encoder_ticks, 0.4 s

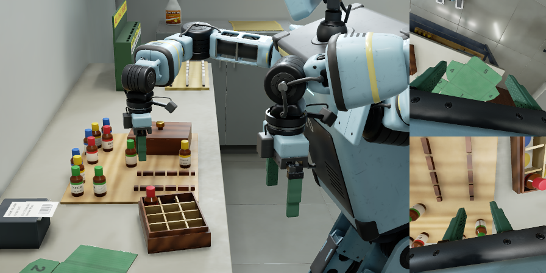R joints 116 38 -101 95 94 -82 55, 518 -192 130, 1 1 -100, -3 100 1, 45. L joints 30 126 -3 127 124 -76 29, 313 399 283, 0 0 -100, 0 100 0, 110. Torso joints 463. Base. Camera 617 1297 761, -17 -92 -37, -98 18 0
3366,2475,894,3130,3120,1121,2671,45,2393,3482,2009,3498,3461,1181,2374,110,463,0,0,2048

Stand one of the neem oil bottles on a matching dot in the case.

3356,2595,901,3105,3108,1102,2529,45,2392,3482,2009,3498,3461,1181,2373,110,463,0,0,2048
